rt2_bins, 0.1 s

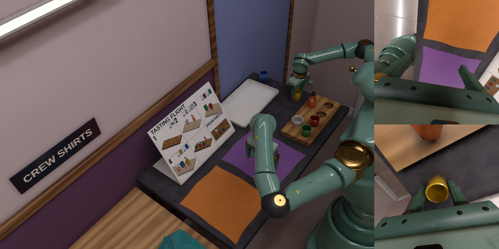R 544 -283 42, 1 0 -100, 19 98 0, 53. L 377 329 188, -1 0 -100, 100 -1 -1, 110. Base. Camera -80 1088 1276, 54 -48 -69, -74 -66 -12

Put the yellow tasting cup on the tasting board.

0 128 128 128 128 128 128 163 128 128 128 128 128 128 0 128 128 128
